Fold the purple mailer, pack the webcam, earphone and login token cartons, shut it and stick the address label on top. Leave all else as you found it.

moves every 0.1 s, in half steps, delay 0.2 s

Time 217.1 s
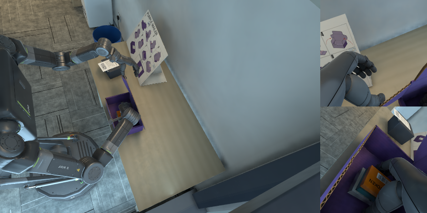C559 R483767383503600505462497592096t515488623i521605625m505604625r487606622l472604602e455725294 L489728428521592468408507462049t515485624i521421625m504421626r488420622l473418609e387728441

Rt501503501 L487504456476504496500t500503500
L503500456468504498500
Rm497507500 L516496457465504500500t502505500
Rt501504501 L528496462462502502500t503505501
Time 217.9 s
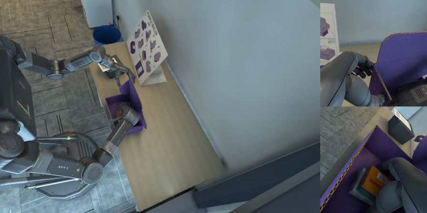C559 R483767383503600505462497592096t514488623i521605625m504604625r487606622l472604602e455725294 L484728411528573438408503462050t513486624i521421625m504421626r488420622l473418609e382735432

Rt502504501 L505508497494500499500t503476494i500513498m500508498r500505499l500505500
L510504496494500499500t503472490i499518496m500509498r500504499l500504500
L512504493493500497500t503480493i499516496
L514504492493500497500t502485495i499517495m500508499r500504500l500504500
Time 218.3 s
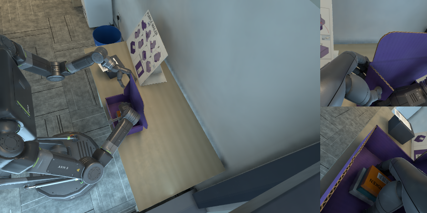C559 R483767383504600505462497592096t515488623i521605625m504605625r487606622l472604602e455725294 L486728408528566431407500462024t515467622i521429624m504428624r488426622l473424609e382736430

Rm499503501 L514502492494500499500t501491497i500514496m500507499r500507500l500507500
Rt502506502 L512500493494500499500t500494499i500510498m500504500
Rt502507502m500498502 L513502490t501490497i500512497m500505500r500507500l500507500
Rm501495502 L512502488t501490497i500511497l500504500
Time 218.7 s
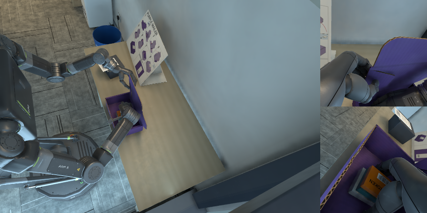C559 R483768383504600504462498592096t515487622i521605625m502612624r487606622l472604602e455725294 L488729407530563428408500462002t516456619i520440622m504437623r488432621l473430609e383736428

Rt501508502m501493502 L513502487t502486494i500514495m500506499r500504500l500504500
R499528494t501507501m502492502 L513502487t502484493i500515495m500505498
Rm502490502 L512504488t502482492i500516494m500507497r500503500l500503500
Ri499501499m502489502 L509504488t502481491i500517493m501507497r500503500
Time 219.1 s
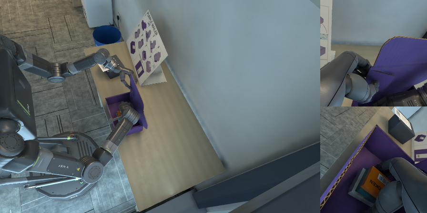C559 R483768384504600504462498593096t515486622i521604625m502613624r487606622l472604602e455725294 L490728408531561427408500461001t515456620i520441623m504439623r488438621l473437609e384736428

Rm502487503 Lt502480491i500518493m501508497r500505498l500502500
Rt499507501m503487502 Lr500506498l500502500
Rt498507502i500504499m503487503 Lm500509497
Ri500506498 Lr501505498
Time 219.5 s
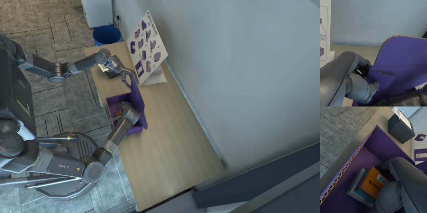C559 R483767384504600504462498593096t517487622i521602625m502610624r487606622l472604602e455724294 L491728407531561427408500461000t515456620i521441624m504440623r488440622l473439609e385736428

Rm502489503
Ri500505498
R498530489494498501500t498507501i501500500m502490502
hold
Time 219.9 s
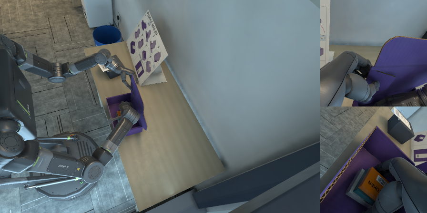C559 R483767384504600504462497593096t516487622i521606624m504606625r487606622l472604602e455725294 L491728407530561427408500462000t516457621i522442624m504441624r488441622l473441609e385736428

Rt497507501m502489502 Lt501480491i498516494m500508496
Rm502489503
Ri500501500 Lt501481491
Rm502488503 Lt500482492i499515493m501508495
Rt497507502 Lt500483493
Rt496507502 Lt500484493i499514494r500504498
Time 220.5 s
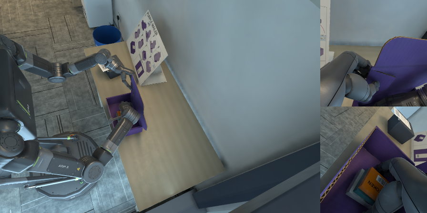C559 R483767384504600504462497593096t516487622i521604625m504606625r487606622l472604602e455724295 L491728407531561427408500462000t515457621i521442624m504441624r488441621l473441609e385736428

Lm500508496
Rt496507501
hold
Rt496507501 Lt500482492
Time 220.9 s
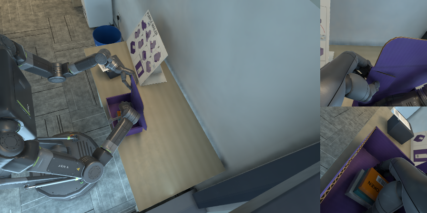C559 R483767384503600505463497593096t516487622i521605624m504606625r487606622l472604602e455725294 L491728407530561427408500462001t515458621i522443624m504442623r488441621l473441609e385736428

R498530489m503488502
Lt500485493i498512495
Lt499491497i499508497m501507496r500503499
L504504491t499495498i499505498m501505497r500502499
Rt495506501 L501506490t500498499i501502499m500502499r500501500
L500506488t501500500i501500500m499499500r500499500l500499500
L496504490t501500500i501499500m499498500r500498500l500498500
L495504491m500499500r500499500l500499500
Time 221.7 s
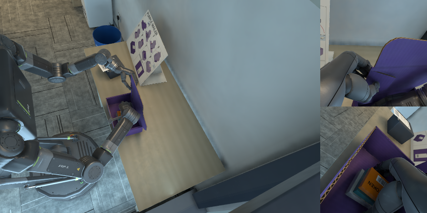C559 R483767384503600504463497593096t516487622i521605624m504606625r487606622l472604602e455725294 L491728407530561427408500462002t515459621i521442624m504441623r487441621l473441609e385736427

Rt495507501 L493502497502500503500t501500500i500499500m500499500r500499500l500498500
Rm503487502 L493502500504500502500t500501500i500499500m500499500r500499500l500498500
L491500505507500503500t500511501i500491501m500492501r500492500l500489500
L491500508507500503500t501509501i499494500m500495501r500496500l500494500
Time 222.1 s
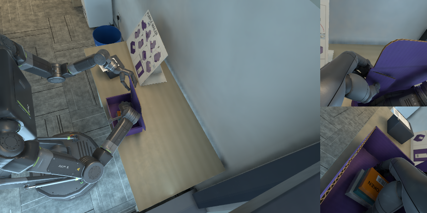C559 R483767384503600504463497593096t515487622i521605624m504606625r487606622l472604602e455725294 L489728406530562427408500462007t515461622i522440624m504439624r487438622l473439609e384737427

L490500511508500505500t501515502i499490501m500490501r501492499l500491500
L489500509508500505500t501512501i499497500m500496500r501496499l500498500
L492496510508500505500t501516501i500494500m500492500r501492499l500493500
Rt495509502i500498501m503483502r500498500l500499501 L496494509509500504500t500507500i500498500m500498500r500498500l500497500
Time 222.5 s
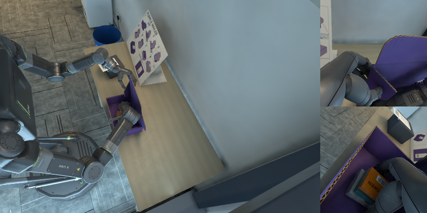C559 R483767384503600504463497593096t515487622i521605624m504606625r487606622l472604602e455725294 L487729408528566431408499462029t515474624i521430625m504429625r488430621l473429610e382736429

R498516489t495506501i500501500m503487503r500501500l500501500 L497492511512500504500t500505500i500492500m500494500r499495501l500492500
R500498488 L496492512514498503500t500502500i500493500m500495500r499495501l500493500
R501484490t497504500 L490492518519496500500m500496500
R500474493t502501501i500498501m501488501r500497500l500498501 L485490526525492499500
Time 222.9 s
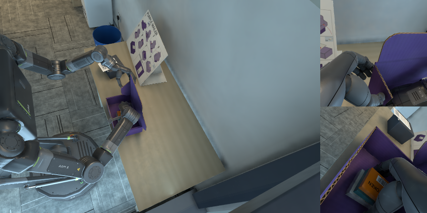C559 R483767384503600504463497593096t513489623i521604625m504605625r487605622l472604603e455725294 L485728410527571435408500462044t515484624i521426625m504425625r488425621l473424610e383735432

R494448494494498499500t504496500i500499500m499501499r500499500l500499500 L481490530529490498500
R489424490493498500500t504502501i500496501m498504498r500499500l500499501 L476488529529490498500t500501500i500499500m500499500r500498500l499498500
R484418489t502512501i500492500m498500498r500495500l500497502 L450494521538492500500t500507500i500493500m500493500r500493500l499492500
R479430489t501515501i500492500m498492499r500489500l500493503 L419500510547494504500t500512500i500488500m500488500r500488500l500491499
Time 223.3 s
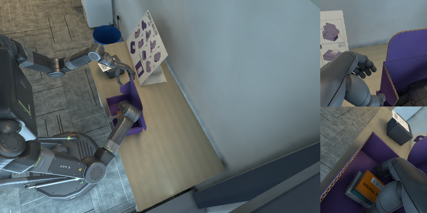C559 R483762382503600501462500592091t513492624i521603625m506593627r487604622l472601604e457723294 L483727416530581449410507458050t515486624i521420625m504421625r487420622l473419610e381734435

R475434490t501512500i500493499m499489499r500489500l500492504 L417504495547510504500t500516500i500484500m500484500r500484500l501490497
R477434489500502500500t500511500i500491499m500488500r500489500l500493503 L436506480539530502500t500517500i500486501m500483500r500486499l500488495
R495444480503518501500t500505500i500490500m500495500r500489500l500492502 L460510469530544503500t500514499i500487499m500486500r500487500l500489495
R515456467509538499500t500505500i500489500m500495500r500489500l500492501 L471510461524552504500
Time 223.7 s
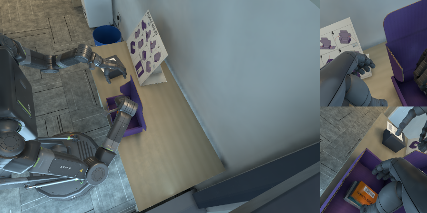C559 R478744380503600499461502592068t515507624i521592626m504587625r487594622l472594607e460719292 L468727419529593478409520464079t515500624i521405626m503406625r487405622l473409608e372733440

R525462456512550500500t500503500i500495500r500495500l500494500 L475510456521556504500r500495500l499495497
R527462455513554499500t500503500i500496500r500495500l500495500 L474508455523556502500
R525462456513554499500t500505500m500498500l500497500 L473508456523554502500l499498499
R523462458513554499500t500499500i500499500m500499500r500499500 L474508457523554502500l500499500
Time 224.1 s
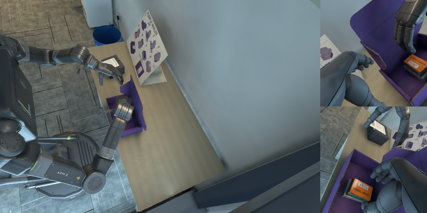C559 R481735373504600504488496599053t515513624i521581626m504580625r487583622l472584609e460719284 L462730411521597486402521503096t515511623i521395625m503395625r487395622l472398603e368729448

R525462456513556499500t500500499r500499500 L477510455521554504500
R526462458513554499500t500499500 L483510454520554502500
R526462458511554498500 L491512444514556496500
R524462459511554498500 L500514432507556489500
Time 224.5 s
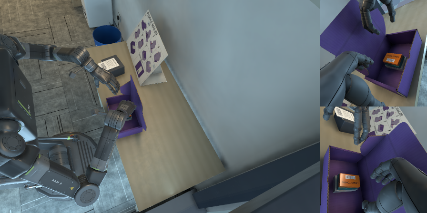C559 R486727365508599512527486595050t515514624i521579626m504579625r487580622l472582609e455721273 L457732403515599496411516543096t515511623i521395624m503395625r487394622l472396603e369724453

R524462459512554500500 L509514424502556485500
R526460458513554499500e486512499 L517514421499556484500
R524462459512554497500 L521516428499556484500
R525464461512554497500 L527520437499556484500
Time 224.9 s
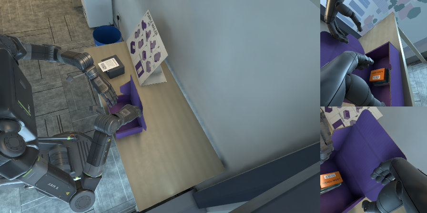C559 R492719356515598516561478576050t515514624i521579626m504579625r487580622l472582609e452722269 L457735388522597494438519576096t515511623i521395624m503395625r487394622l472396603e375723452

R528466466512552500500 L546534464500540488500
R536470475511550503500 L568550496
R561480496510532513500 L562554513499504498500
R587490519509510523500 L540550515
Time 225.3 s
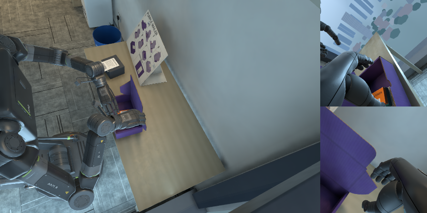C559 R498712348522596518585472545050t515514624i521579626m504579625r487580622l472582609e450724271 L466741377527595486467523592096t515511623i521395624m503395625r487394622l472396603e385724447

R601496534510498527500 L525548513
R601502539510496527500 L517548508
R596516537510496527500 L511552507
R581534532507496526500 L508550505
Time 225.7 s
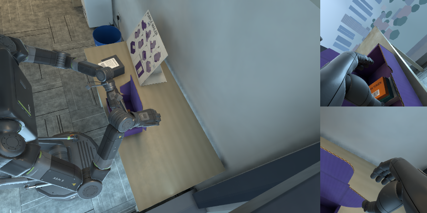C559 R514710351511597522592482535050t515514624i521579626m504579625r487580622l472582609e458720280 L474751380527595485468523592096t515511623i521395624m503395625r487394622l472396603e389725444

R549562522504496521500 L502536503
R512584512499496514500
R492568502497496507500
R493530500
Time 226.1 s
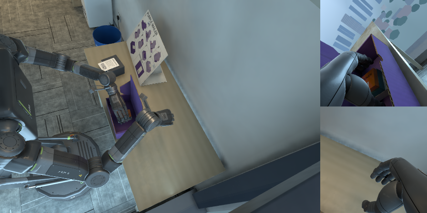C559 R530720358490596527593499538050t515514624i521579626m504579625r487580622l472582609e464715290 L476761381527595485468523592096t515511623i521395624m503395625r487394622l472396603e388727441

R497504499
hold
hold
L499498498
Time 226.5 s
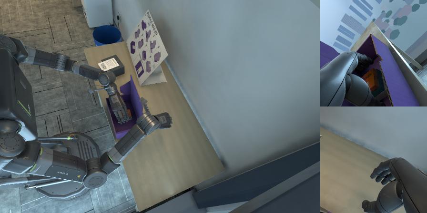C559 R529727358488596526592501539050t515514624i521579626m504579625r487580622l472582609e461718289 L476761381527595485468523592096t515511623i521395624m503395625r487394622l472396603e388727441

hold
hold
R497496502 L497496499
hold
hold
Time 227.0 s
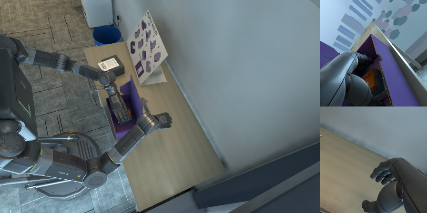C559 R529727358488596526592501539050t515514624i521579626m504579625r487580622l472582609e461718289 L476761381527595485468523592096t515511623i521395624m503395625r487394622l472396603e388727441

hold
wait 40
L500504500
L505520497499504498500
L506532494499506498500
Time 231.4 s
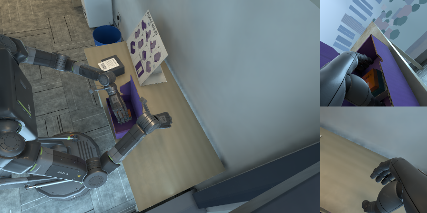C559 R529727358488596526592501539050t515514624i521579626m504579625r487580622l472582609e461718289 L476761381527595485468523592096t515511623i521395624m503395625r487394622l472396603e388727441

L502528496
L498524501
R500500500 L499526503
L499526506t501497501
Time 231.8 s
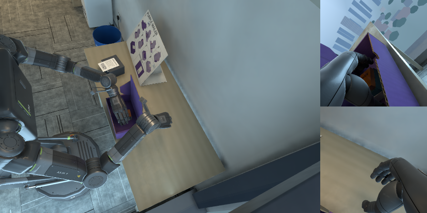C559 R529727358488596526592501539050t515514624i521579626m504579625r487580622l472582609e461718289 L477764380527595484470524592096t515513623i521395624m503395625r487394622l472396603e389728439

L500528507t501496502
Lt501495502
Lt501494502
hold
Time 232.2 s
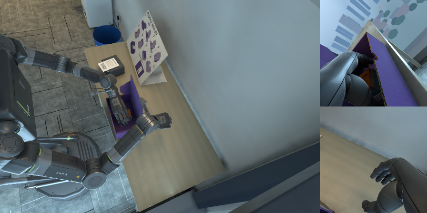C559 R528727358488596526592501539050t515514624i521579626m504579625r487580622l472582609e461718289 L477764379527595487470521593096t514514622i521395624m503395625r487394622l472396603e389727439

hold
R487506490503504501500 L497526507t502494502
R469512477504508500500 L497528507t502493502
R456510471511506495500
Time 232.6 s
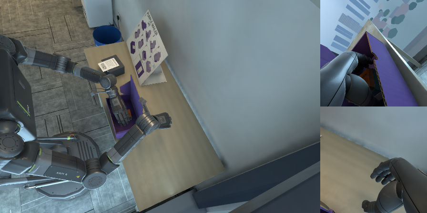C559 R528727358488596526592501539050t515514624i521579626m504579625r487580622l472582609e461718289 L477765379527596488469521593096t514513622i521395624m503395625r487394622l472396603e390727439

R452504475515502491500 L497530507
R449504482517500490500 Lt502492503
R449504489516500492500
R449506501515498498500 Lt503491503
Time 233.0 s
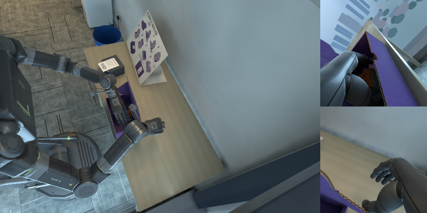C559 R519728352494594535593493535049t515515625i521579626m504579625r487580622l472582609e453725281 L477765379527596489469520593096t514514622i521395624m503395625r487394622l472396603e390727439

R451506512514498503500 L500528507
R460504522518498510500t500497500
R471500529525498518500t501495500 L500530507t504490503
R483498537527496521500t502494500
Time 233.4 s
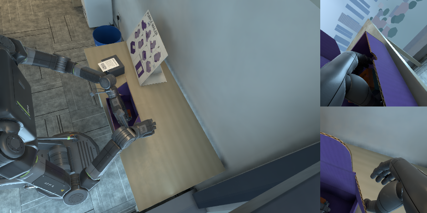C559 R509729352495590544593488535047t514517624i521579626m504579625r487580622l472582609e443731275 L477765379527596489469520593096t514513623i521395624m503395625r487394622l472396603e390727439

R489498540526496524500
R497498544525498525500t504496500 Lt503489503
R504498545524500523500t503501501i500497500m500497500r500497500l500497500
R506502529517500516500t502507500m500498500 Lt503489503
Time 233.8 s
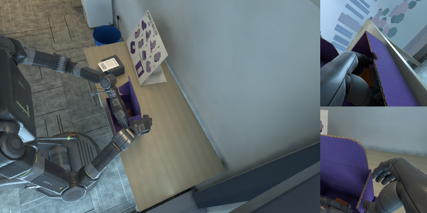C559 R503728360481577561593496535051t513513624i521579626m504579625r487580622l472582609e440734279 L477765379527596489469520593096t515513623i521395624m503395625r487394622l472396603e390727439

R504506514511500507500t502516498i500493499m500497499r500495500l500495500 Lt503489503
R502508508507502503500t503525495i500488498m500494498r500495500l500495500 Lt503489503
R502508511506502501500t502514498i500493499m500496499 Lt503488503
R504506514506500501500t501510498i500490498m500494499r500494500l500495500
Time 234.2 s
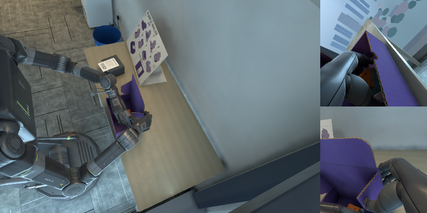C559 R504728365474568569594500535042t514519624i521576625m504577625r487577622l472578609e439736284 L478765380527596489469519593096t515513623i521395624m503395625r487394622l472396603e390727439

R503504517507500503500t501507499i499490498m500495500r500494500l500494500
R503502517505500504500t500508498i499490498m500494500r500495500
R505502516505500504500t501510498i500491499m500495500r500496500l500496500
R507502515t501511497i500491499m500495500r500496500l500496500 Lt503487503
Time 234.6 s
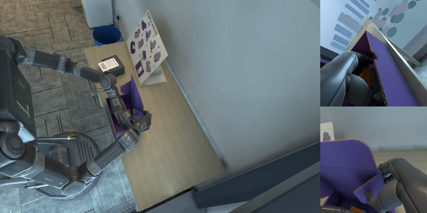C559 R504728367473564572594500535021t515532622i521567624m504569624r487569622l472571609e438737285 L478765380527596489469519593096t515512623i521395624m503395625r487394622l472396603e390727439

R506502513503500501500t501511497i500492499m500496500r500496500l500496500
R506500513t500512496i500491497m500495499r500496500l500496500
R506500510t500503500i500494499m500497500r500496500l500496500
R509500506t500503500i500494499m500498500
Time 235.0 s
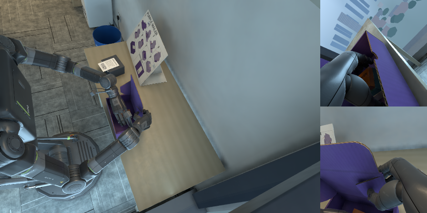C559 R504729369472561574594500535007t516540621i520561624m504563624r487564622l472566609e438737287 L478765380527596489469519593096t515512623i521395624m503395625r487394622l472396603e390727439

R509500506t501508497i500492498m500497499r500498500
Rt501512495i500492497m500497499 Lt503486503
R504502507t502514494i500491497m500497499
Rt502517494i500488496m500495499r500498500l501498500
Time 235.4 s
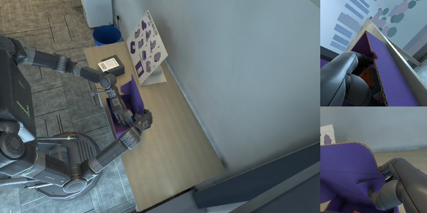C559 R505728370472561574594500535005t515540621i521559624m504560624r487561622l472563609e438736288 L478765380527596489469519593096t515512623i521395624m503395625r487394622l472396603e390727439

Rt502518492i499486495m500494498r500497500l501497500 Lt502488503
Rt502520491i499485494m500493497r501494498l500497500 Lt502489503
Rt503522490i499483494m501492497r501493497l500497500
Ri500483493m501492497
